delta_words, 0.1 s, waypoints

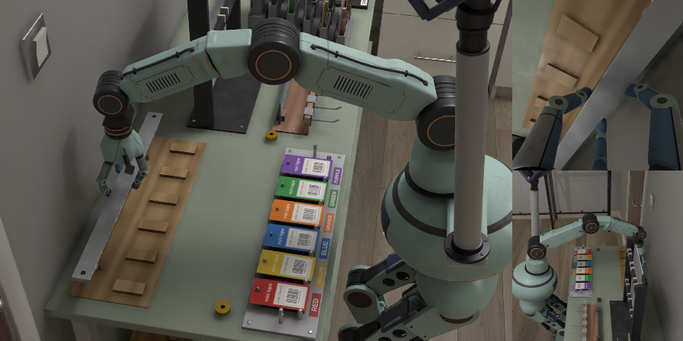R -297 1244 1291, 0 100 0, -98 0 19, 61, tips 0 -19 150, 37 31 147, -38 31 147. Base. Camera 2121, 0 68 73, 100 0 0

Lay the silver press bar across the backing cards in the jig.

R right 102 up 9 near 20 tipaway 0 close 14t500520492i499488500m501488500 B500500500
